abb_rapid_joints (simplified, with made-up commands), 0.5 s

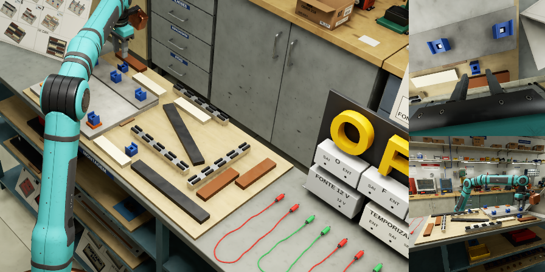R joints -41 25 67 0 88 37, 695 560 958, -1 0 -100, -8 100 0, 39. Camera -250 -962 2119, 51 55 -66, 77 -64 5
MoveAbsJ [-41.4,25.1,66.8,0.2,88.0,36.9], v10, fine, tool0;
g_MoveTo 39.2;

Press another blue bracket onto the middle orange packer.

MoveAbsJ [-41.0,24.9,69.6,0.0,85.0,37.0], v50, fine, tool0;
